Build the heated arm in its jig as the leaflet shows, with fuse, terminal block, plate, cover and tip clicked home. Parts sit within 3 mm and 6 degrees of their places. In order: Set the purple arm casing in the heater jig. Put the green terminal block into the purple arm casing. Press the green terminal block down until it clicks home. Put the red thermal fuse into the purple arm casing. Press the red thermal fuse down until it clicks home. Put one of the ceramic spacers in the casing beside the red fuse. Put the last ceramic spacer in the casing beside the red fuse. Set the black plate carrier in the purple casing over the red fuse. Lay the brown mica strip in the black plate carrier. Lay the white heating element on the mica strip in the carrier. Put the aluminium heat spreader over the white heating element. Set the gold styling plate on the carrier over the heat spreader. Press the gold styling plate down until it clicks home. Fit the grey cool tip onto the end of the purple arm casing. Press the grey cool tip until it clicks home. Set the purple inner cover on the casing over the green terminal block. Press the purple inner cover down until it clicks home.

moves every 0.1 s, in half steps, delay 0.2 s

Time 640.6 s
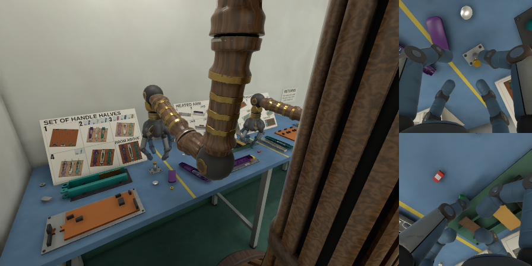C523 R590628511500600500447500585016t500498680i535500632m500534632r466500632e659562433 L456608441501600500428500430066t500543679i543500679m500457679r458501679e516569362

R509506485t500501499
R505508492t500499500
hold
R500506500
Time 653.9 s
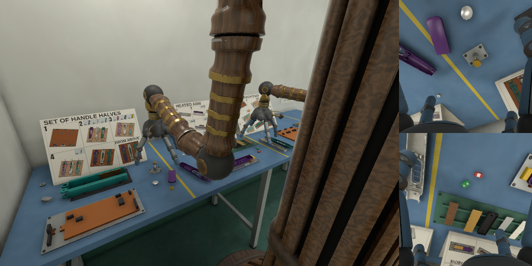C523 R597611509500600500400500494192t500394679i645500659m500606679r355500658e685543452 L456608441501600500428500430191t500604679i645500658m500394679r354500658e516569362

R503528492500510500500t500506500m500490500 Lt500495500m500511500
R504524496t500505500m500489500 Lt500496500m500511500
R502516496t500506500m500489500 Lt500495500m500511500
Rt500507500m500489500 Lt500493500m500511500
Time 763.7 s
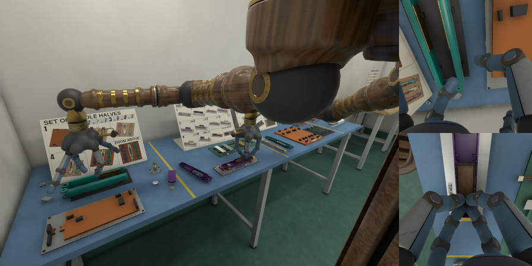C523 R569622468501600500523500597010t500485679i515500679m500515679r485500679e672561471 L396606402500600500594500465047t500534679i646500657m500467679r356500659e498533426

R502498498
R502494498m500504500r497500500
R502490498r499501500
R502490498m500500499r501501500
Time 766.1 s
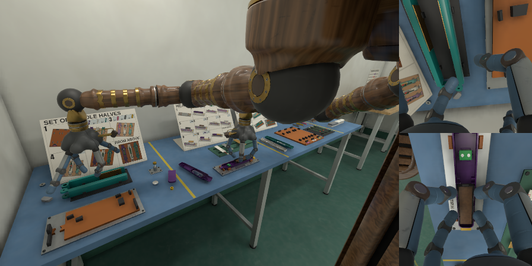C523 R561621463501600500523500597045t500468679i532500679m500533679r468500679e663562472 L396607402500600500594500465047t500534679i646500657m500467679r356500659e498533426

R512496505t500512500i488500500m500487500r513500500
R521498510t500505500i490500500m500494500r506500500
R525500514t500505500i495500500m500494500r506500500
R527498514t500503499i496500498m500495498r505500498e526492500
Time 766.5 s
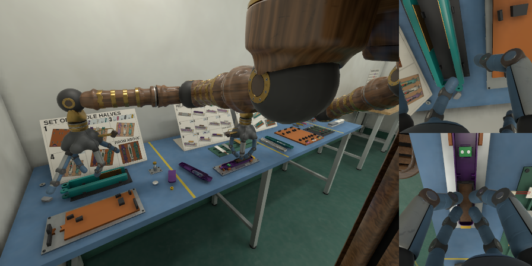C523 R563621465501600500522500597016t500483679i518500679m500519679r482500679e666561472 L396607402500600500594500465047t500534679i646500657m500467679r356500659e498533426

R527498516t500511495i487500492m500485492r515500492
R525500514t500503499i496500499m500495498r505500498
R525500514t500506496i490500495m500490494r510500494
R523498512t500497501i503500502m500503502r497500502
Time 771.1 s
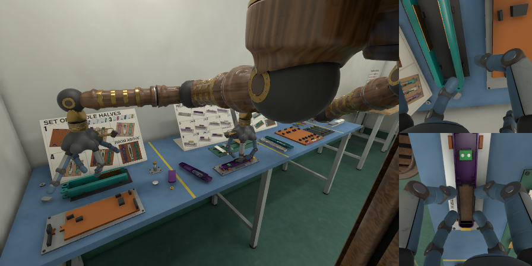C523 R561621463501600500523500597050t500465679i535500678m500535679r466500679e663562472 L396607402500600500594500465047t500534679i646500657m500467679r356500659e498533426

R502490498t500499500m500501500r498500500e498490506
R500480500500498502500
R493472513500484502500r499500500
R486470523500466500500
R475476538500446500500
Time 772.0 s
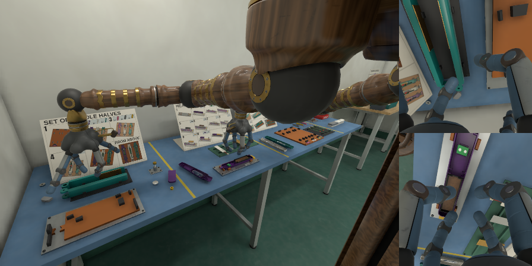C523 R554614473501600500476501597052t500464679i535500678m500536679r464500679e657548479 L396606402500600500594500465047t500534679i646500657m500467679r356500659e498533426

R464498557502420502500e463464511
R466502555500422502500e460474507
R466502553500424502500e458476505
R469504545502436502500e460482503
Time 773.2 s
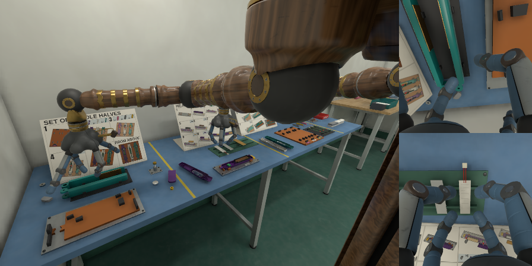C523 R538617496501600500403500523052t500464679i535500678m500536679r464500679e642537482 L396607402500600500594500465047t500533679i646500657m500467679r356500659e498533426

R504504500
R504512498
R504526498
R506540496
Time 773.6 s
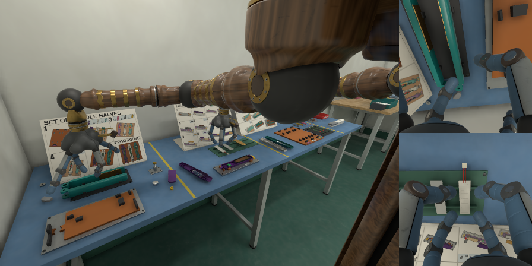C523 R539618496500600500403500523052t500464679i535500678m500536679r464500679e642538482 L396607402500600500594500465047t500533679i646500657m500467679r356500659e498533426

R506540498
R504532498
R502522498e492508497
R502514500
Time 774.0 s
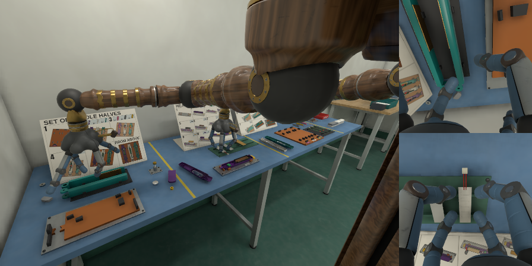C523 R539626496500600500403500523052t500464679i535500678m500536679r464500679e642543480 L396607402500600500594500465047t500533679i646500657m500467679r356500659e498533426

R504506500
hold
hold
hold
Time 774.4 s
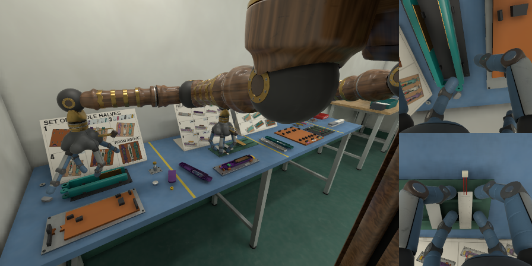C523 R539629496500600500403500523052t500464679i535500678m500536679r464500679e642544480 L396607402500600500594500465047t500533679i646500657m500467679r356500659e498533426

Rt500504500i497500500m500496500r504500500
Ri496500500m500495500r505500500
Rt500505500r505500500
Rt500505500i496500500m500495500r505500500
Ri496500500m500495500r505500500
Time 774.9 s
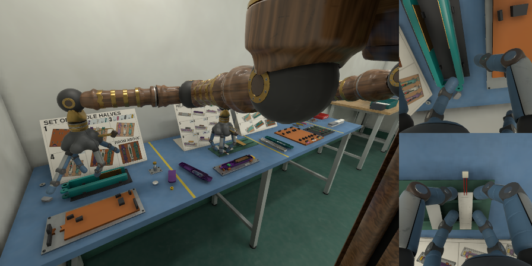C523 R539629496500600500403500523043t500469679i532500678m500532679r469500679e642544480 L396607402500600500594500465047t500534679i646500657m500467679r356500659e498533426

Rt500499500i501500500m500498500r505500500
Rt500502499i498500499m500497498r503500498
hold
hold
Rt500501499
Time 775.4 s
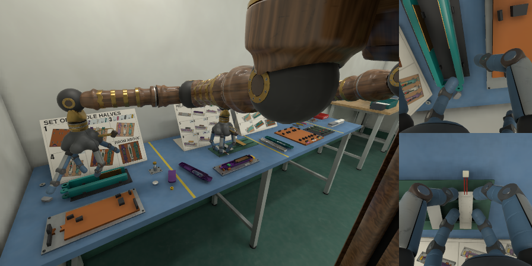C523 R539629496500600500403500523040t500470679i531500679m501530679r472499679e642544480 L396607402500600500594500465047t500534679i646500657m500467679r356500659e498533426

hold
hold
hold
R502488500
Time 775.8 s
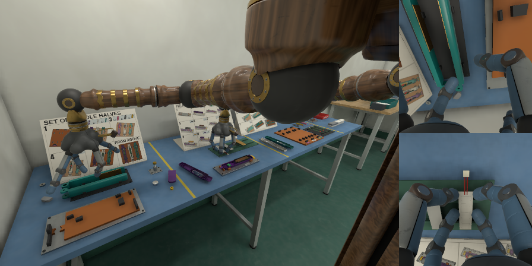C523 R539629496500600500403500523039t500471678i531500679m501530678r471499678e642544480 L396607402500600500594500465047t500534679i646500657m500467679r356500659e498533426

R502476498t500501500
R502460498r502501500
R504446496500504500500
R514446481500526500500e511480507
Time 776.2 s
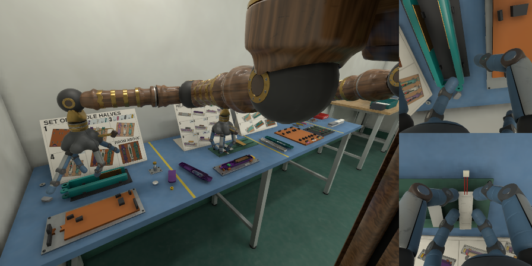C523 R539626496500600500403500523039t500471678i531500679m501530678r471499678e642542481 L396607402500600500594500465047t500534679i646500657m500467679r356500659e498533426

R527454460500550500500e522498502
R534468449500566500500e532528493
R540484445498574500500e531540489
R541494442498578500500r502502499e531540487
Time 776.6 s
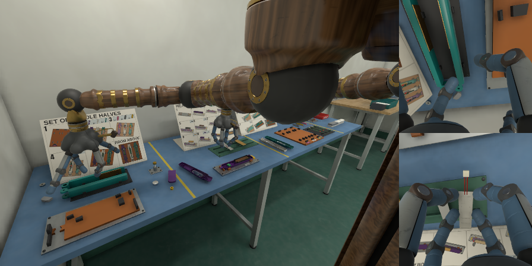C523 R544615489500600501415499553039t500471679i531500679m501530678r471499679e648542481 L396607402500600500594500465047t500533679i646500657m500467679r356500659e498533426

R539496441498580498500e529540486
R539500441498580498500e527542484
R539502441500580500500r502501499e528546480
R540502443500578500500e526546478
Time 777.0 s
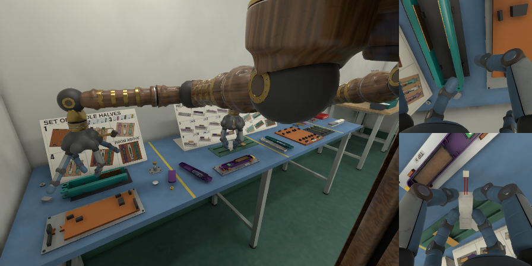C523 R552614476500600500461500592039t500471679i531500679m501530678r471500679e656550478 L396607402500600500594500465047t500533679i646500657m500467679r356500659e498533426

R536502447498570498500i497499499m498498500e523528486
R529506458498556498500e515518491
R518510474500534498500
R509510485500516500500i498499499
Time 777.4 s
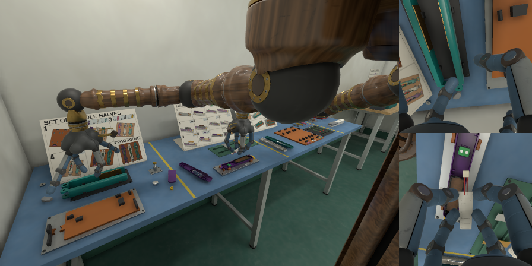C523 R559614466500600500508500600040t500471679i530500678m500530679r471500679e662558474 L396606402500600500594500465047t500534679i646500657m500467679r356500659e498533426

R504504494498506500500
hold
R502498500
hold
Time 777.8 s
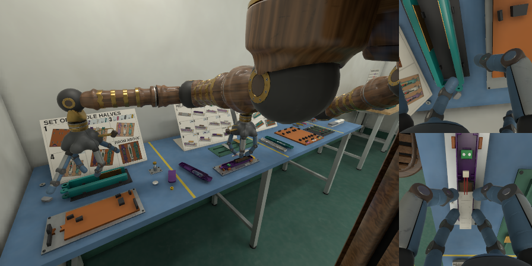C523 R560616463500600500520500598040t500471679i530500678m500530679r471500679e663560473 L396607402500600500594500465047t500534679i646500657m500467679r356500659e498533426

hold
R502506500
R502516500502502500500
R502522498
R502524498
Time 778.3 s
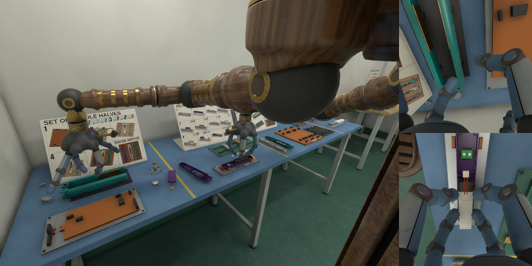C523 R561617463500600500520500598040t500471679i530500678m500530679r471500679e663561473 L396607402500600500594500465047t500534679i646500657m500467679r356500659e498533426

R502518500
R502510500
hold
hold
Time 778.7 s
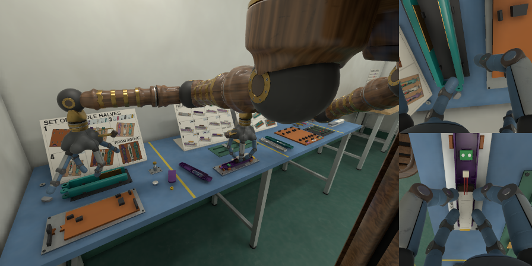C523 R561622463501600500521500598040t500471679i530500678m500530679r471500679e664563472 L396607402500600500594500465047t500533679i646500657m500467679r356500659e498533426

hold
hold
R502498498
hold
R502498498
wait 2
R500498498
hold
Rm499497498
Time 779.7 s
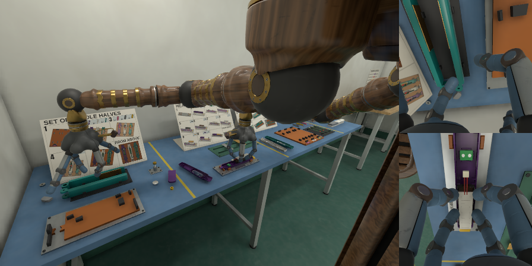C523 R560622463500600500521500598040t500471679i530500678m500530679r471500679e663563472 L396607402500600500594500465047t500534679i646500657m500467679r356500659e498533426

hold
hold
Ri499500500m500499500r501501500
Rt500501500i500501500m500500501r500501500
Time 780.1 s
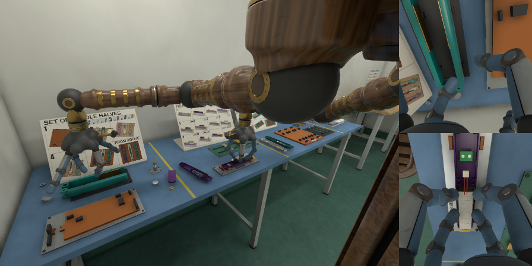C523 R560622463500600500521500598039t500471679i530500678m500529678r471499679e663563472 L396607402500600500594500465047t500533679i646500657m500467679r356500659e498533426

Rt500499500i501500500m500501501r499500500
Rt500498500i502499500m500502500r498500500
Rt500497500i503499500m500502500r497500500
Rt500496500i503500500m500503500r497500500
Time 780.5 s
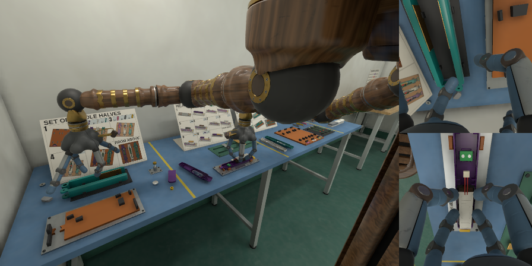C523 R560622463500600500521500598042t500469679i532500679m500531679r469499679e663563472 L396607402500600500594500465047t500534679i646500657m500467679r356500659e498533426

Ri502500500m500503500r497500500
Rr497500500
Rt500499500
hold
hold
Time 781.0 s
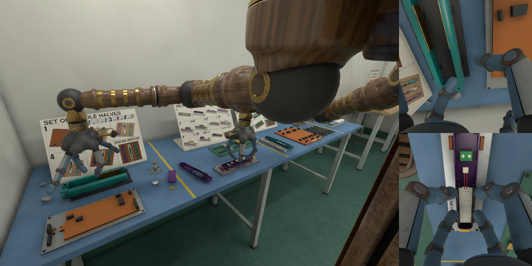C523 R560622463500600500521500598049t500466679i534500679m500534679r465499679e663563472 L396607402500600500594500465047t500534679i646500657m500467679r356500659e498533426

hold
R502490498t500499500i502500500m500501500r499501500
R500480500500498500500e497486508
R499470512500486500500i501500500e495472514
R496466528500470500500e493464519
R492474547500448500500e492454523
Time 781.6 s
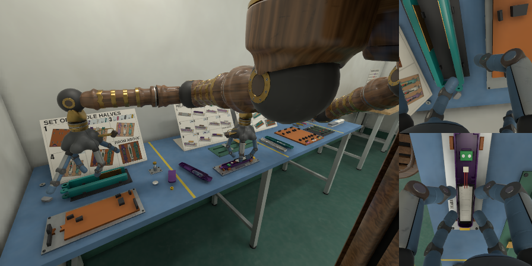C523 R560619464500600500519500598051t500465679i536500679m500535679r465500679e663560473 L396606402500600500594500465047t500533679i646500657m500467679r356500659e498533426

R487482561500432500500e490448525
R486488569500424500500e488450521
R488494569500420500500e485456517
R488496569500422500500e485460515
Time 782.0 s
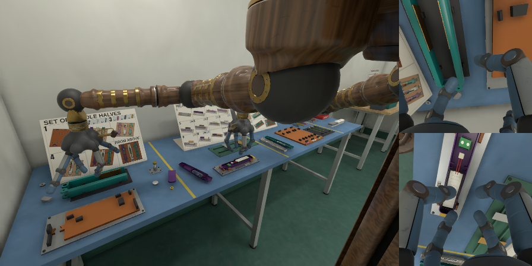C523 R557614477501600500469500595051t500465679i536500679m500535679r464500679e661549478 L396607403500600500594500465047t500534679i646500657m500467679r356500659e498533426

R487498567500424502500e483464513
R487500567500424502500e481466512
R487502567502424502500
R489504557502434500500
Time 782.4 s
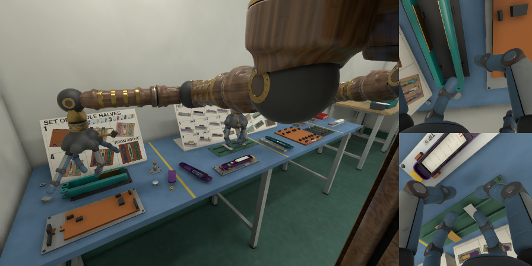C523 R554614491500600500426500567051t500465679i536500679m500535679r464500679e658540481 L396607402500600500594500465047t500533679i646500657m500467679r356500659e498533426

R492506545502448500500
R496508528500466502500
R499510514500484502500
R500508504502494500500
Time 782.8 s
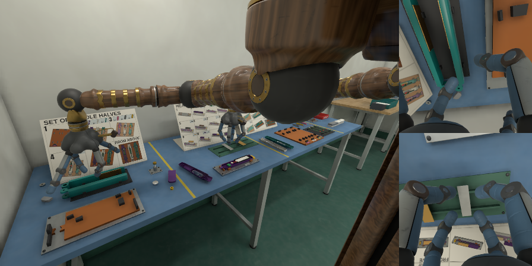C523 R552616503500600500404501527051t500465679i536500679m500535679r464500679e654538482 L396607402500600500594500465047t500534679i646500657m500467679r356500659e498533426

hold
hold
R502506498
R504516498e496506498
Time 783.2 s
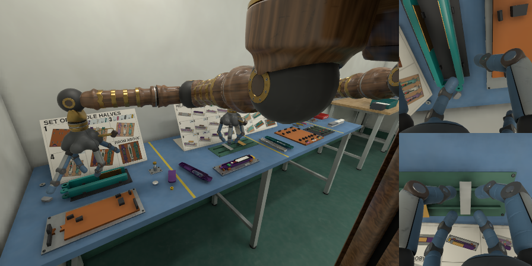C523 R552617504500600500403500522051t500465679i536500679m500535679r464500679e654538482 L396607402500600500594500465047t500533679i646500657m500467679r356500659e498533426

R504530498e494512496
R502540498e492520495
R502540498
R502530500
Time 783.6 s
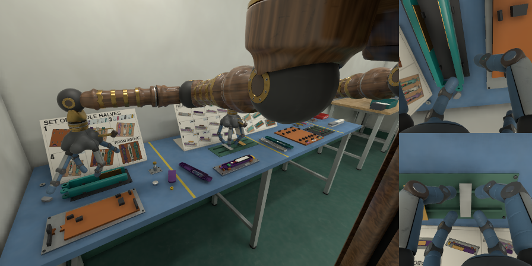C523 R552624504501600500403501522051t500465679i536500679m500535679r464500679e653540481 L396607402500600500594500465047t500534679i646500657m500467679r356500659e498533426

R502520498
R502512498
hold
R502500500
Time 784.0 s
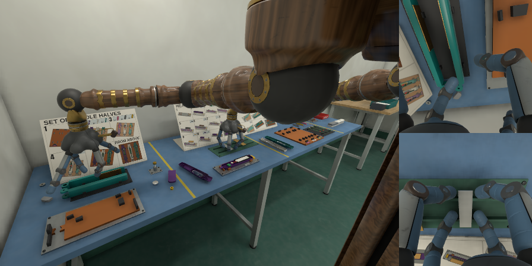C523 R552629504500600500403500522051t500465679i536500679m500535679r464500679e653543481 L396607402500600500594500465047t500534679i646500657m500467679r356500659e498533426

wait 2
R502498498t500502500i498500500m500496500r503500500
Rt500505500i496500500m500494500r505500500
Ri496500500r505500500
Rt500505500i495500500m500494500r506500500
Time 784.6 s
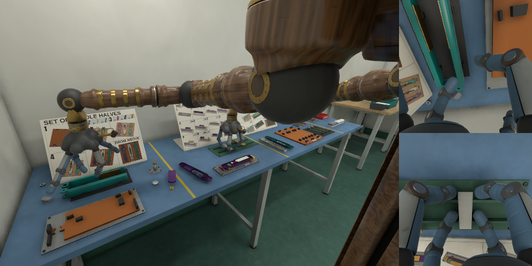C523 R552629504500600500403500522044t500468679i533500679m500531679r467500679e653544481 L396607402500600500594500465047t500534679i646500657m500467679r356500659e498533426

Rt500505500i495500500m500494499r506500499
Rt500505500i495500500m499499499r501500499
Rt500501499i497499498m499496498r504500498
Rr504501498
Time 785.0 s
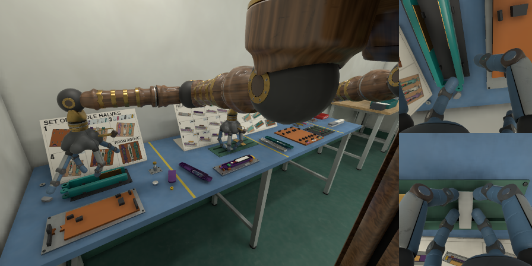C523 R552629504500600500403500522038t500471679i530501679m501529680r470500679e653544481 L396607402500600500594500465047t500534679i646500657m500467679r356500659e498533426

Rm499495498
Ri498499499m499496499r503502499
hold
hold
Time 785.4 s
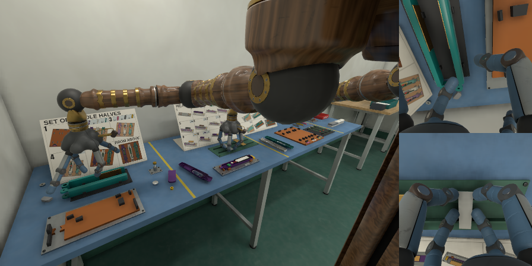C523 R552629504500600500403500522038t500470679i530500678m501528679r471499679e653544481 L396607402500600500594500465047t500534679i646500657m500467679r356500659e498533426

R502490498
R502478498
R502458498
R504446494500506500500e499472508
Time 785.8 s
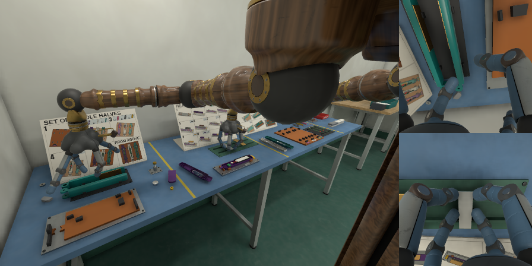C523 R552627504500600500403500522038t500470679i530500678m501528679r470499679e653543481 L396607402500600500594500465047t500534679i646500657m500467679r356500659e498533426

R506446475500526500500
R510454455500548500500
R515470441500564500500t500502499i499498499m498497498
R517484432498572500500e517522493
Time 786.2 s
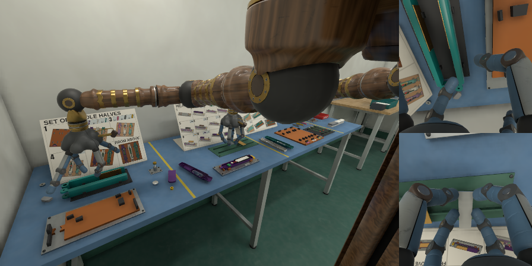C523 R553616499500600501409500541038t500470679i530500678m501528679r470499679e656539482 L396607402500600500594500465047t500533679i646500657m500467679r356500659e498533426

R516492428498576500500e515526491
R516496430500576500500e513534489
R516500430500576500500e509542485
R516500428498576500500e507542483
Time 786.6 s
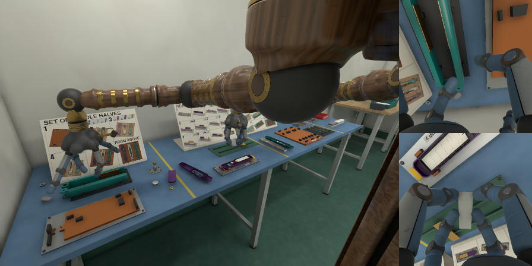C523 R556614484500600501445499584038t500471678i531500678m501528679r471499679e661545480 L396607402500600500594500465047t500534679i646500657m500467679r356500659e498533426

R518500428498576500500e507542483
R517504434498570500500e503544482
R514506445498560498500e499542482
R509508463500542498500e497530486
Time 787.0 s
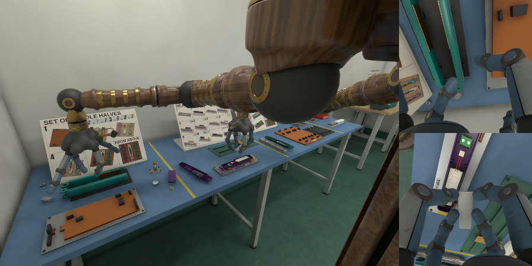C523 R559615469500600500499500600038t500471678i531500678m501528679r471499679e663554476 L396607402500600500594500465047t500534679i646500657m500467679r356500659e498533426

R504510480500522500500e497518492
R503506492500508500500
hold
hold
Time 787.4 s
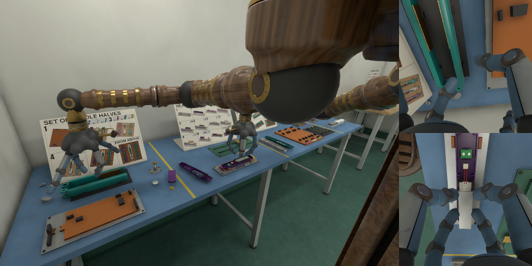C523 R560616463500600500520500598038t500471678i531500678m501528679r471499679e663559474 L396607402500600500594500465047t500533679i646500657m500467679r356500659e498533426

R502508498
R502516498
R502522500
R502522500
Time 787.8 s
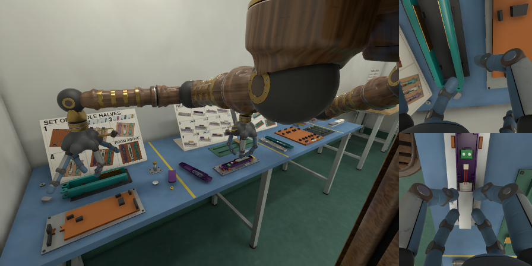C523 R561618463500600500520500598038t500471678i531500678m501528679r471499679e663560473 L396607402500600500594500465047t500533679i646500657m500467679r356500659e498533426

R502518498
R500510498
hold
R502500498
